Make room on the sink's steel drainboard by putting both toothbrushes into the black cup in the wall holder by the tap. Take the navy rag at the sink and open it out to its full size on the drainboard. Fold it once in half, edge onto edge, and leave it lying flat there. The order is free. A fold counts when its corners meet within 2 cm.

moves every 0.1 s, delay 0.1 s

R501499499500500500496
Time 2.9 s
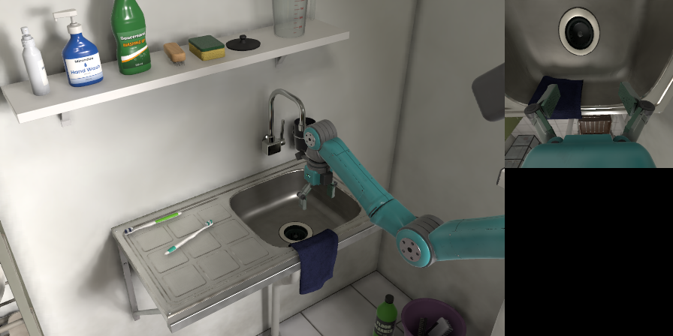C532 R543726556500600500585500553096

R498498495502499502500
R494497490504497504485
R486496481505493506500
R478495472503489506475
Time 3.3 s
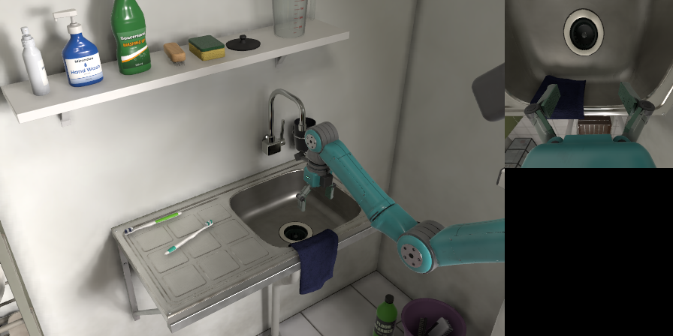C532 R541725553496600504583501556094

R467495468502484507500
R455494468503480510490
R446494472504478513500
R441494478506476516494
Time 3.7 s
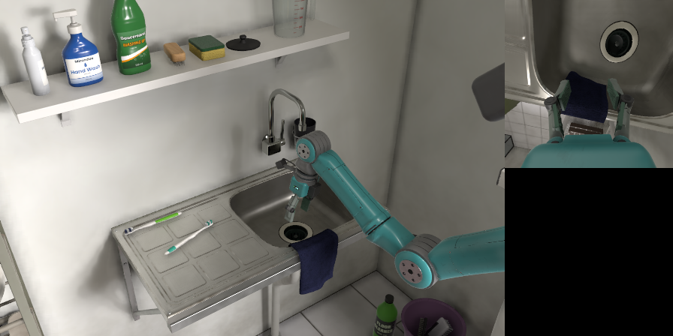C532 R524723540482598506565507576063

R440495484507477517500
R441496487507479517497
R443497490507481515500
R446497493506484513500
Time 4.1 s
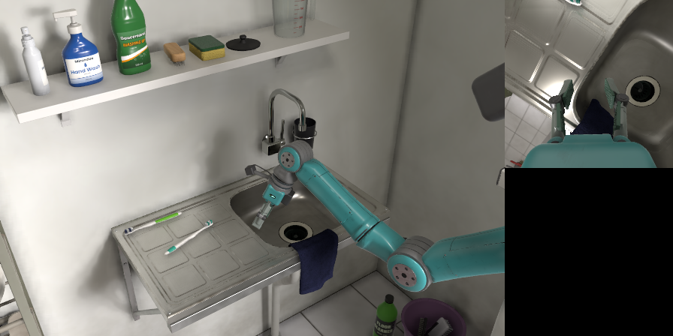C532 R497722533458591506534510593054

R447497495505486512500
R449498497504488511496
R450498497504489511500
R450498497505489511500
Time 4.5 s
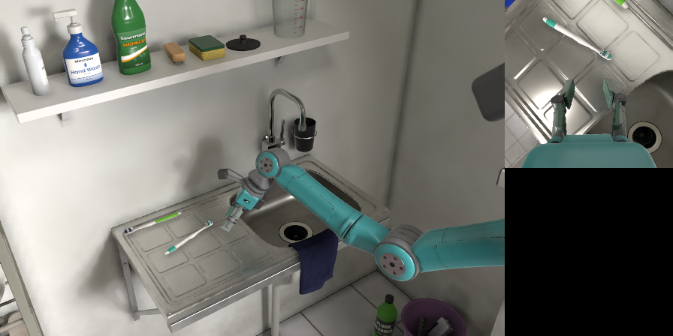C532 R474722532443582501512507599050

R454498498505490510500
R459498498504491509500
R469498499503494507500
R481498499502496505497
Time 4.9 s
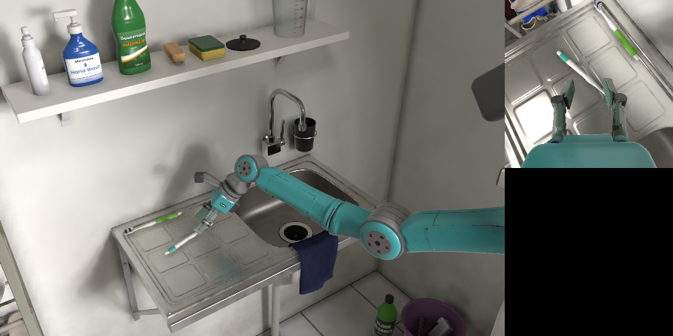C532 R454722531433574497497501600050

R491498500
R497498500
hold
hold
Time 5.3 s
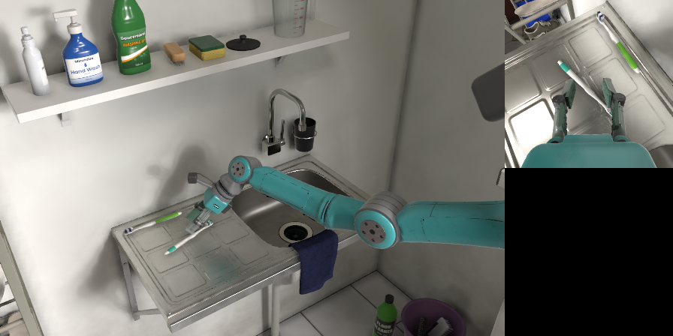C532 R450722531431572496494500600047

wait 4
R502497500
R503496500
hold
hold
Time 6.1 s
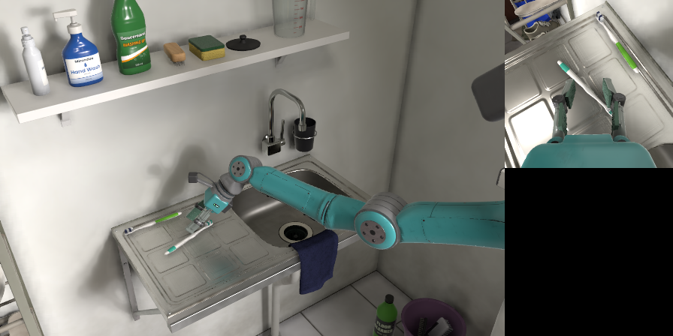C532 R450722531431572496495500600047

hold
R501502499
R501507499
R501512498
R501515499
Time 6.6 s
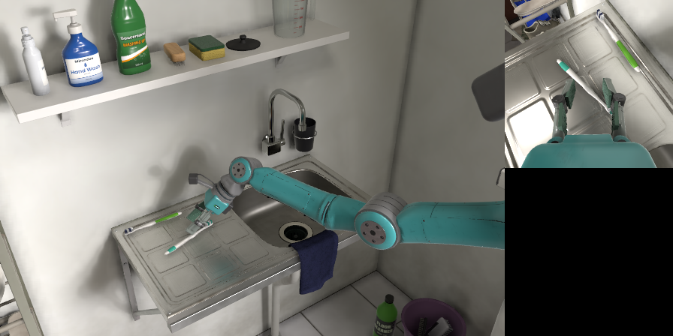C532 R450724531431572496495500600047

R501514499
R501508499
R501502499
hold
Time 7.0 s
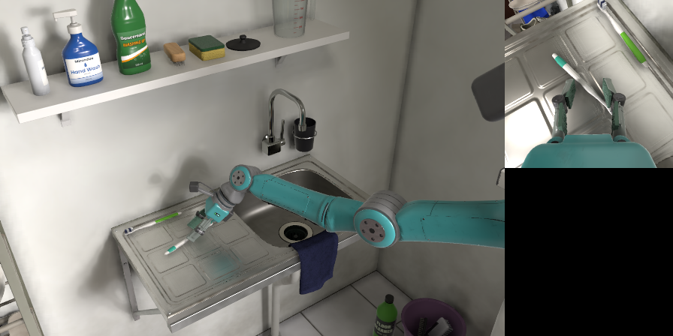C532 R450730531431572496495500600047

hold
R502498499
hold
hold
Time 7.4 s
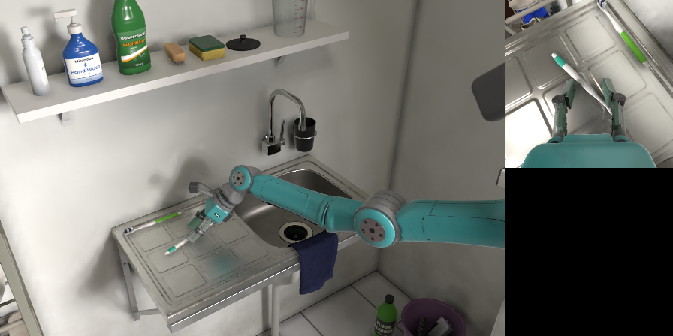C532 R450730531431572496495500600047

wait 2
R501499499
R501501499
R501502499
R501502500
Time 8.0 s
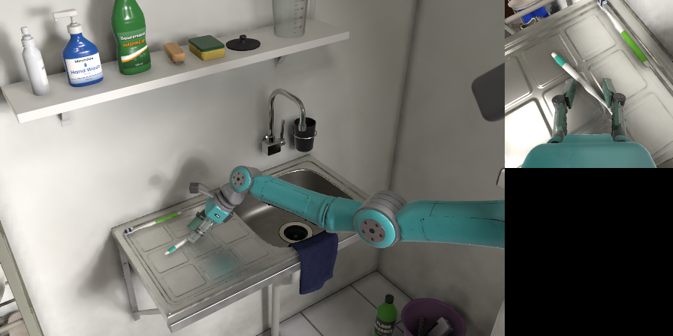C532 R450731531431572496495500600047

R502502500
R502502499
R502503499
R501498499
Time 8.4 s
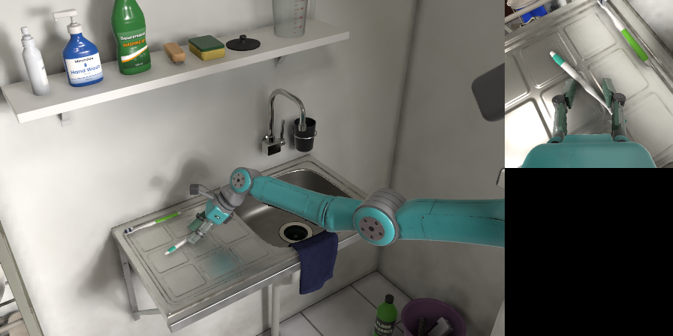C532 R450732531431572496495500600047

hold
hold
hold
hold
R502498499
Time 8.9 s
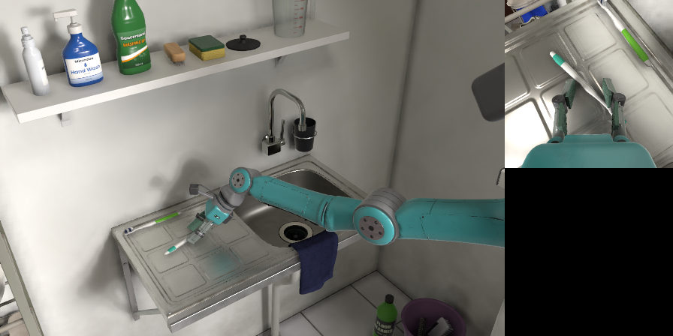C532 R450732531431572496495500600047

R503498498
R504498497
R507498496500499501500
R511498494
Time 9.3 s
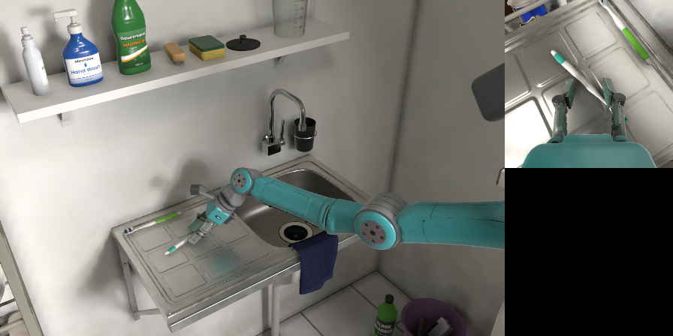C532 R451731530431572496494500600047

R514498491500498500500
R514497488500497500500
R513498487500495500500
R513499486500494500500
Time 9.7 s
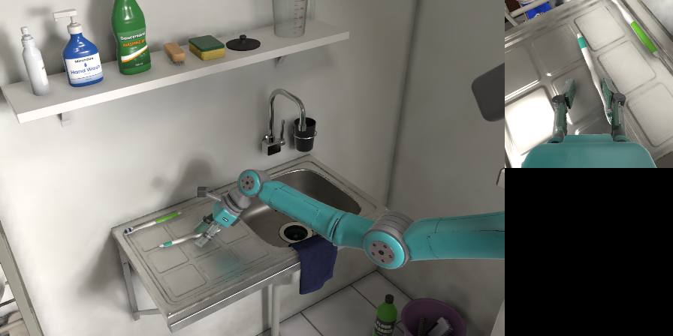C532 R457731526431572494491500600047

R512499486500494500500
R510498486500494501500
R508498488499494501500
R506499492499495500500
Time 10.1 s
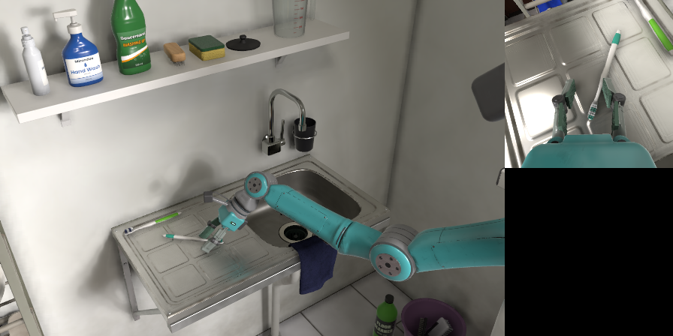C532 R461731520431572488482500598047

R504498495
hold
hold
hold
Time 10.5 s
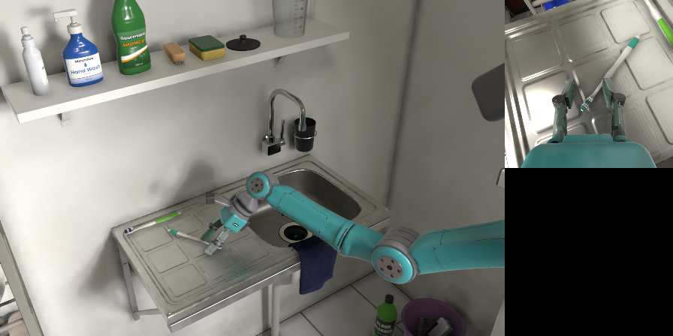C532 R462731518432572485479500598047

hold
hold
R500499500
hold
R500498499
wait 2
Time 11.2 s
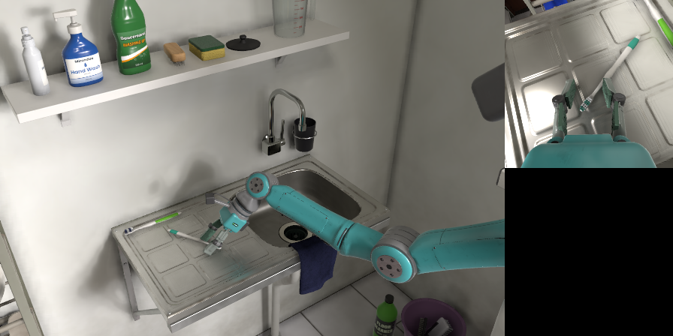C532 R462731518432572485479500598047

R502498500501505499500
R502497500501512498495
R502498500500522498500
R502498501500530498490
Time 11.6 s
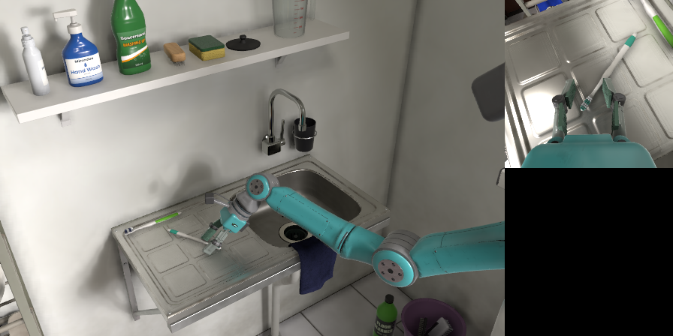C532 R462731518432573491487500599047

R503499502500534500500
R503499502501533502487
R503500501501526502500
R502499500501517502466
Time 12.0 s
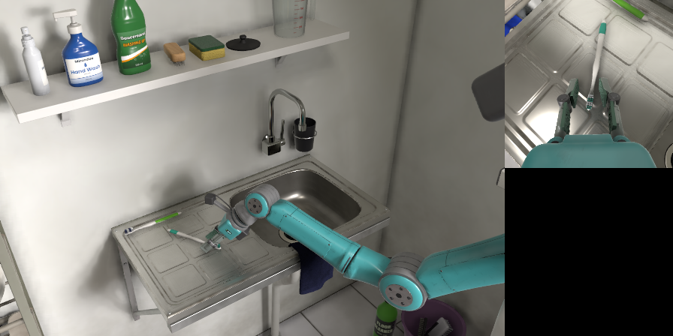C532 R463731519436573523534500594034

R501499500501508501500
hold
R501498500
hold
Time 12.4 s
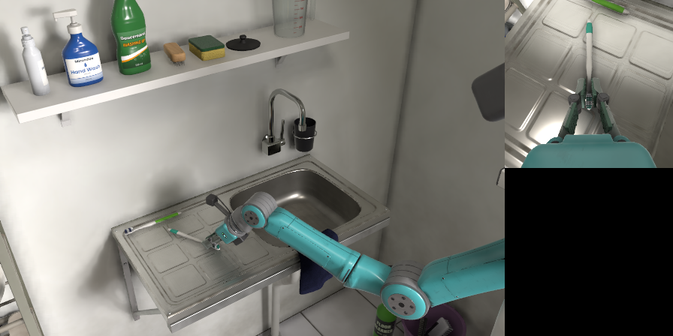C532 R463731520439572533548500588009

hold
R500494499498502502500
R498488499495505504500
R495481498491508507500
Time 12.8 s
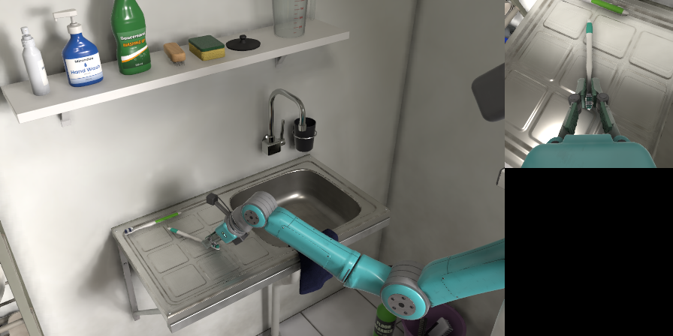C532 R463730520438571533550503587009

R493476498487511510500
R491474497482514513500
R489474496479516516500
R488476496476517517500
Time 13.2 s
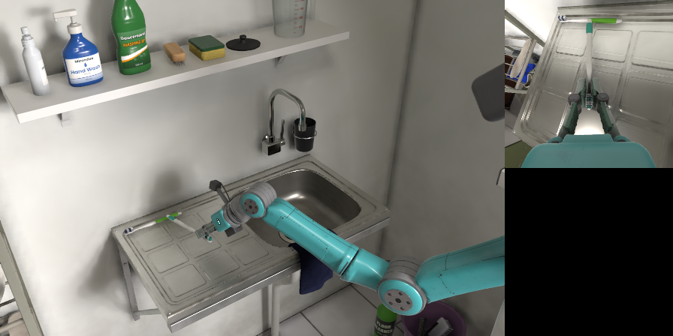C532 R459720519432568530562530572009

R489479495474517517500
R489481495473517517500
R488482495472516516500
R488481495471515515500
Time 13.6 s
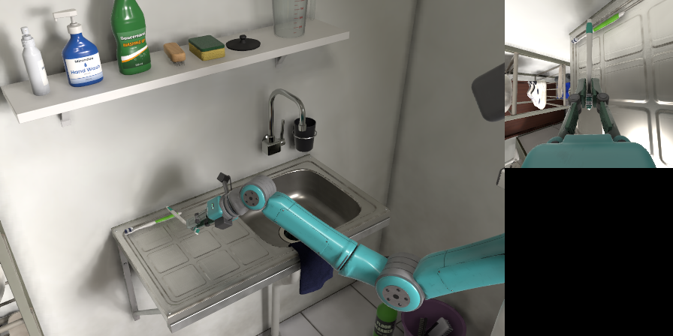C532 R453712517423559524564569535009

R489480495470515515500
R489480494469514514500
R488481494469513513500
R488482496470512512500
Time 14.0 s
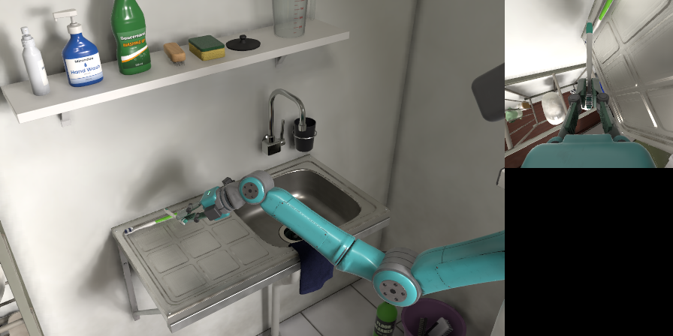C532 R448704515415550516549586486009

R487484497471511511500
R483488502475508509500
R478495507482506507500
R477502513489503504500
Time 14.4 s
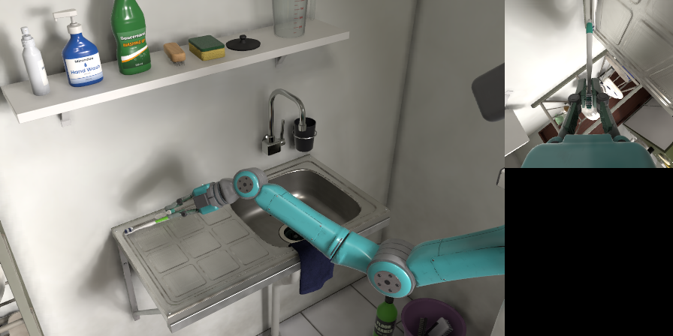C532 R440699515410542510531579446009

R477508516495501502500
R481510517
R486509514
R493507510
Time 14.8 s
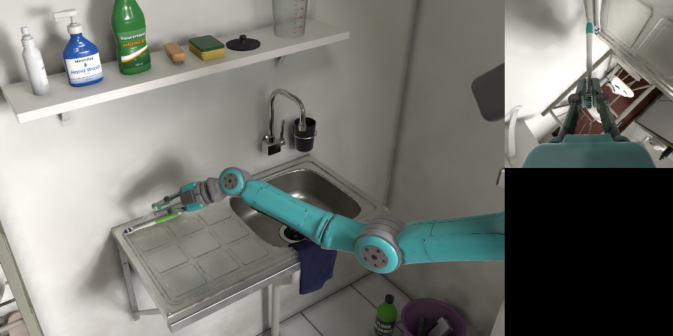C532 R430703522409540509527575440009

R498504506
R500501503
R501499501
hold
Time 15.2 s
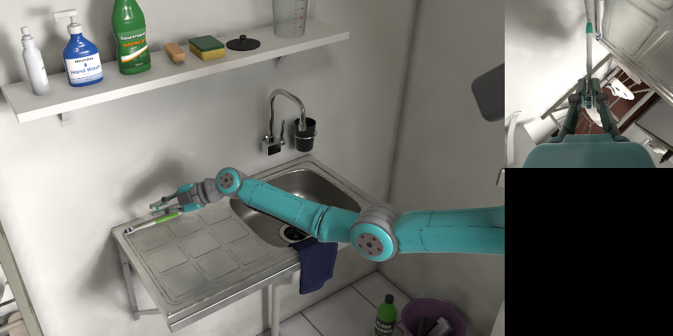C532 R429705525409540509527575440009

hold
R501502499501500500500
R501506499503500499500
R501507499504500499500
R502506499503500499500
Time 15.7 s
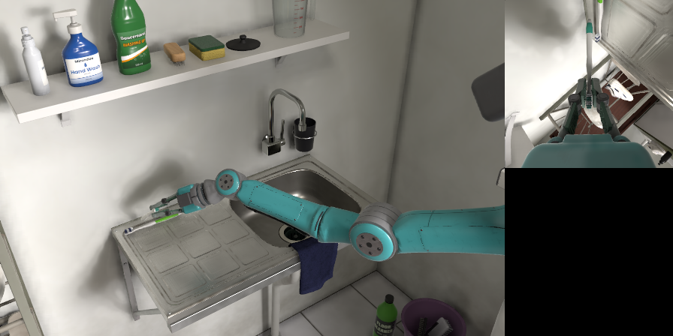C532 R429707525409541510528576442009

R503503498
R503500496
R505500493
R507501490
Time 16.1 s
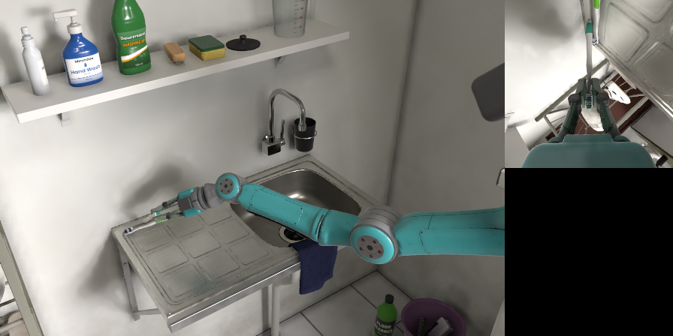C532 R429709524410542511529577444009

R509501487
R512500483
R514499480
R514499479
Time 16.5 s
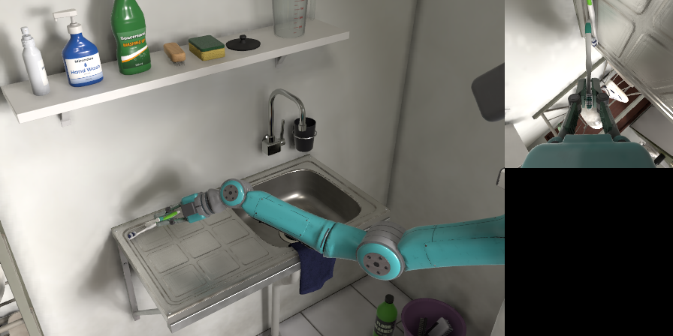C532 R433710519410542511529577444009

R514499479
R515499479500499501500
R517498482501498501500
R518499486500496500500
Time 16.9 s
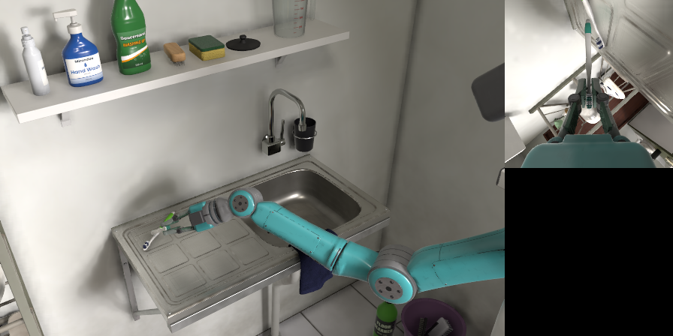C532 R439710509410541511529578444009

R521499492500493500500
R524498497500490500500
R525498499500490500500
R523498500500490500500
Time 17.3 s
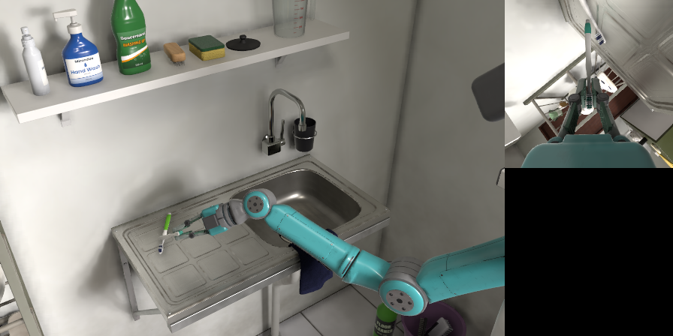C532 R447710505409541503534578447009

R517498501500492500500
R511498501500495500500
R506498500
hold
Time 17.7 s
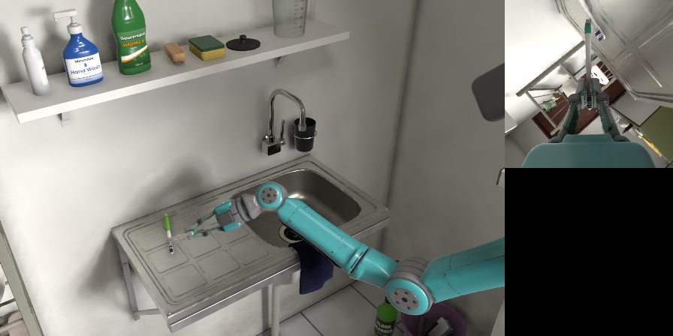C532 R455710505409542492540578451009

hold
hold
R500499502
R499499505500499500500
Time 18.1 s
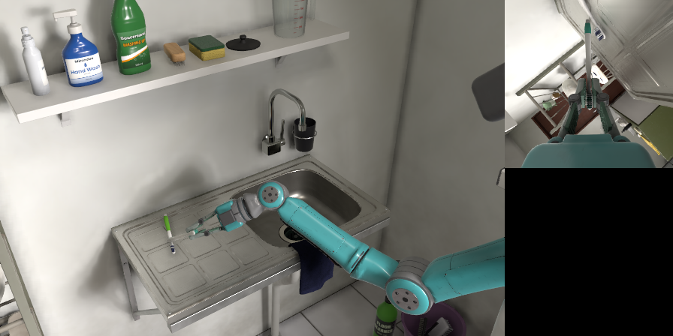C532 R455710506409542492540578451009

R498498510
R498498514500498500500
R497498515
R497498515500499500500
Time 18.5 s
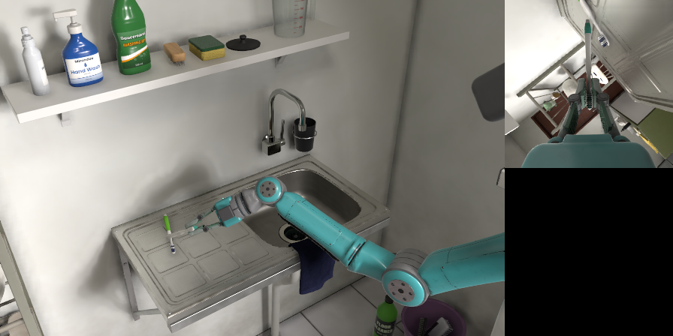C532 R454710511410542490541578452009

R498498511500499500500
R500498507
R503498503
R507498502500499500500
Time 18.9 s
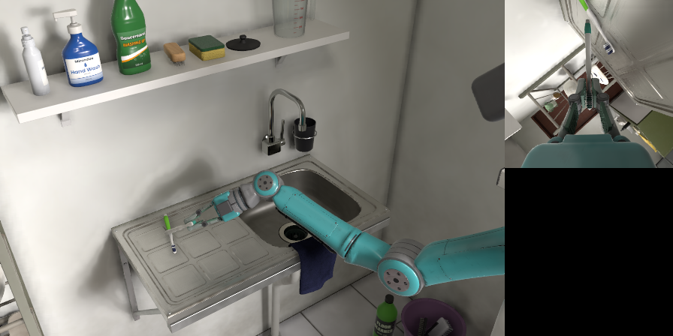C532 R453710515410542489542578453009

R514499502
R519499504500499500500
R522499505500499501500
R523498505500498501500
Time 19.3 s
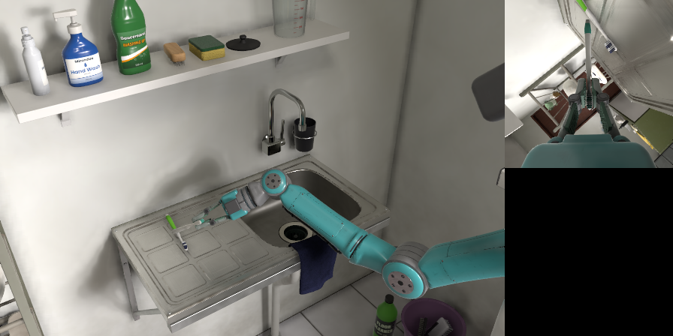C532 R459710517410541488542578453009

R524499504500498500500
R524498505
R523499504500498500500
R523498504500498500500
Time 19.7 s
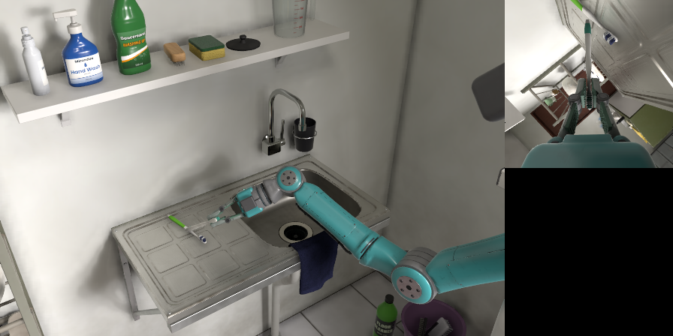C532 R469710519410541486543578454009

R523499503500498500500
R521499502500498500500
R515498502500498500500
R510499501
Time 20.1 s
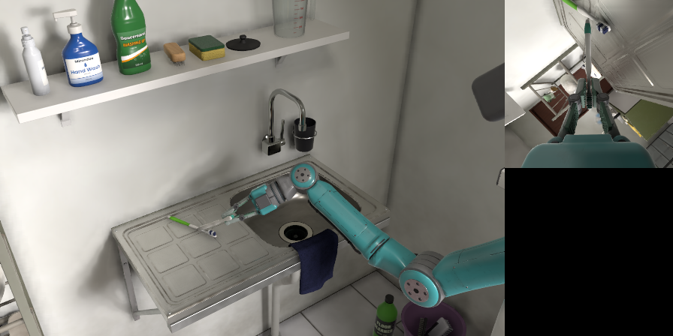C532 R479710520411541483544578456009

hold
hold
hold
R501493498
R502487498
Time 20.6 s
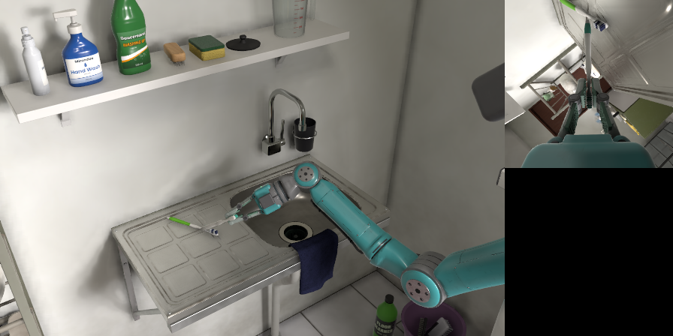C532 R480710520411541482545578456009

R507481499498502500500
R513476502494504500500
R524474509490507500500
R534474515485510499500
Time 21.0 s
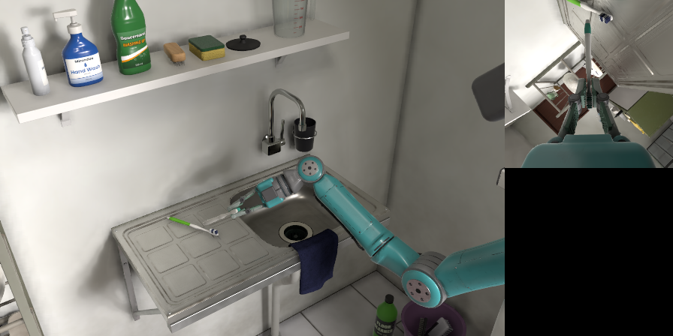C532 R483703520410541484543576451009

R543476522481513499500
R549480527478515500500
R552482529477517501500
R553481529477517501500
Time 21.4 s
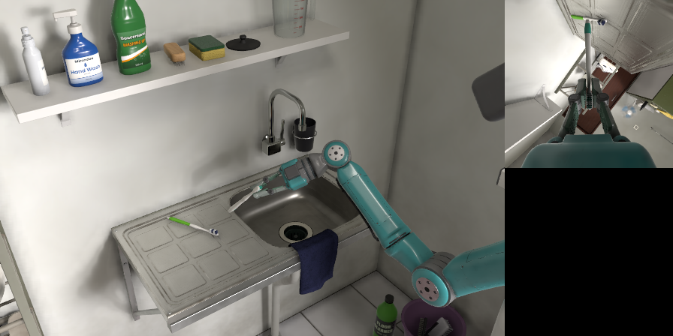C532 R501693529408538490532558425009

R552481529477517502500
R552481530477516502500
R551482532478516503500
R550482534480516503500
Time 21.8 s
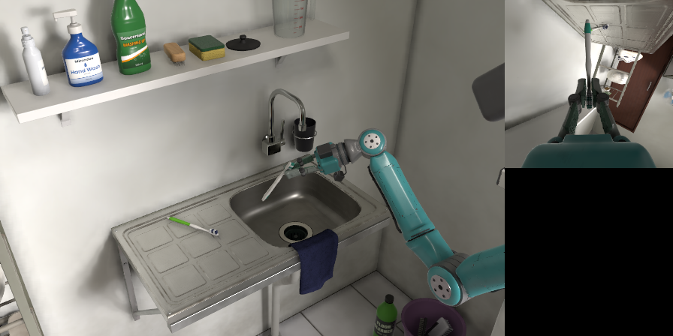C532 R524686542406534502508529405009

R548482536482515503500
R547481537484514504500
R547482537485514505500
R547482538485514505500
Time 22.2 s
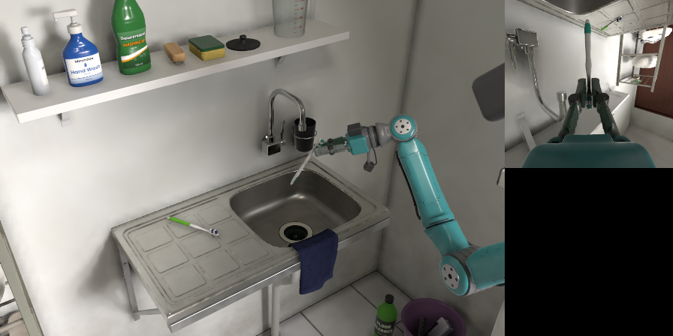C532 R546678558406531514485500401009

R544483539485514505500
R541483541486513505500
R534485545487511505500
R527485550488510505500
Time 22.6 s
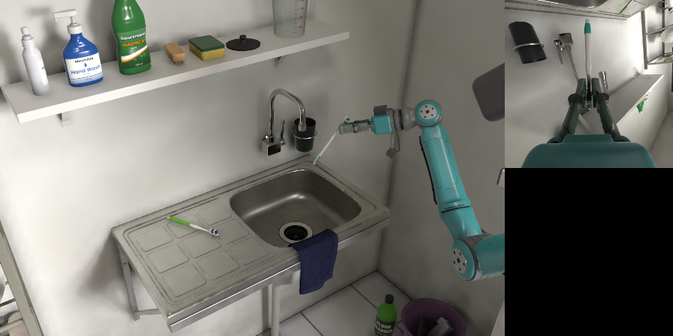C532 R565671575408528526467477409009

R518487554488509505500
R512488557489507505500
R509489559490506505500
R507490558490506505500
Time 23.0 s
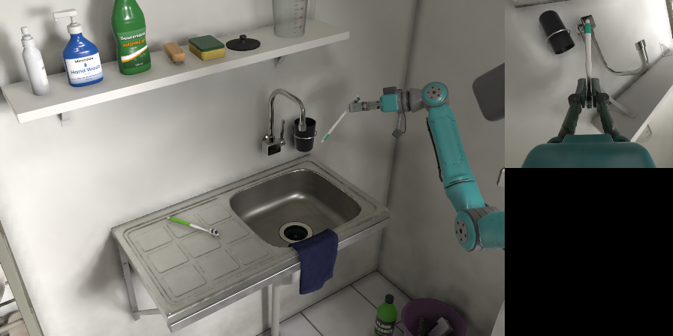C532 R575666599409526532459457419009

R499491551492505504500
R491492543494505503500
R483494531496503501500
R479497520498502500500
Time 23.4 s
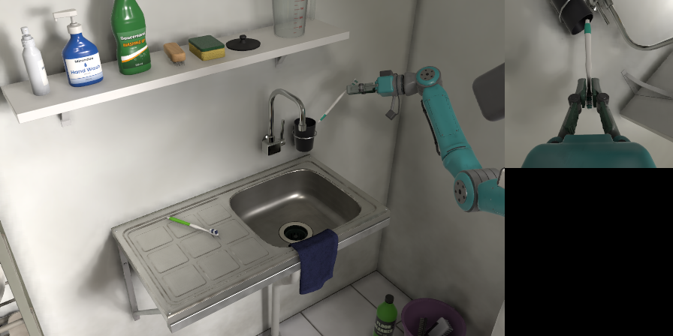C532 R575662622409524535458444429009

R481498510
R485499504
hold
hold
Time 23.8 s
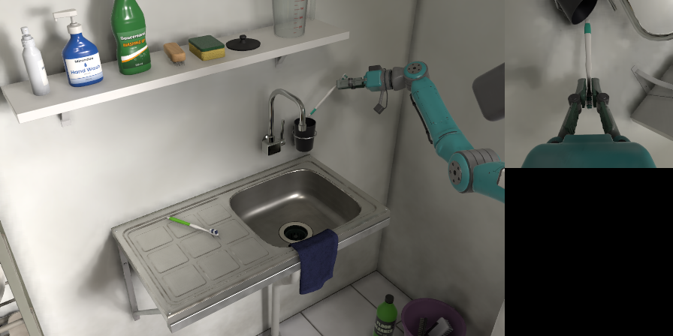C532 R568662628410524536457443430009

R499499498
hold
hold
hold
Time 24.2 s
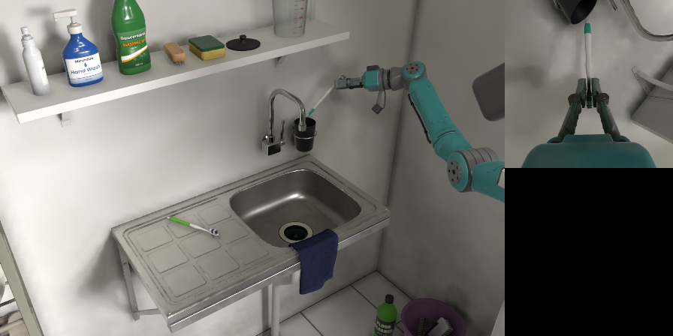C532 R567662628410524536457443430009

R500499498
hold
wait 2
R497501497502499499500
R493504496503499496500
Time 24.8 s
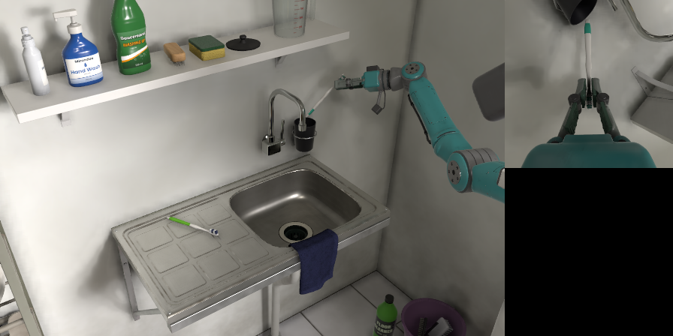C532 R567662628410524536457443430009

R488509495504498492500
R485513494506497489500
R482516494507497487500
R480518493507498485500
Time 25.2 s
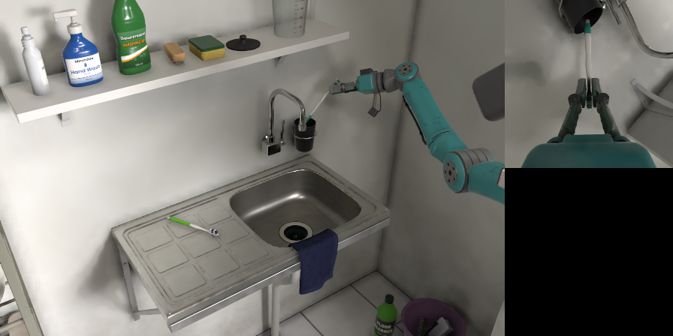C532 R562667627412532535453452425009

R479517493506498484500
R480516494505498484500
R482513494503498485500
R485511495503499488500
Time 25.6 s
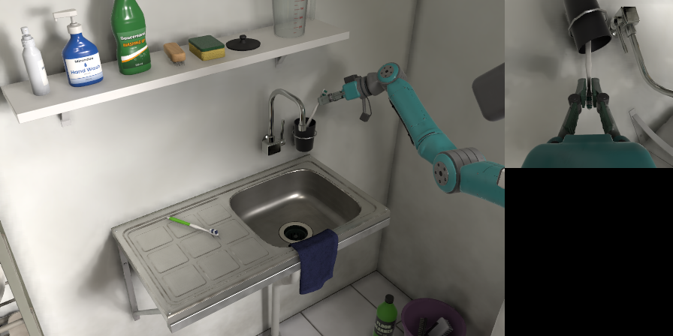C532 R554675625420548535447471420009

R490507496502499491500
R494504497501499494520
R498500498
R500499498
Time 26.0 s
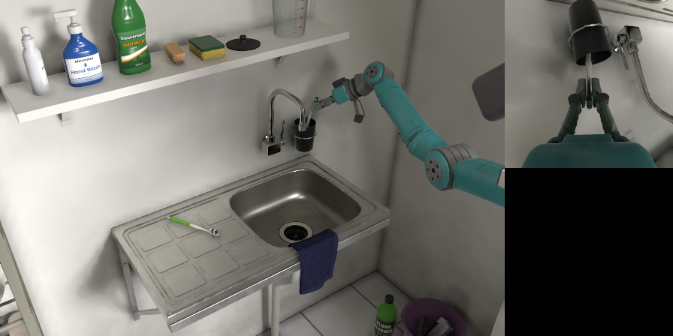C532 R549679624427558535445481419009

hold
hold
hold
hold
